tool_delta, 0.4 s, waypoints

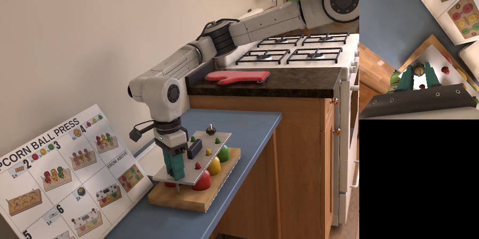R -80 495 901, 0 100 0, -49 0 87, 30. Base. Camera 598, -5 36 93, 99 14 0

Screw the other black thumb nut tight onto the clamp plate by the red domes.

R501498500500500559470 B500500500
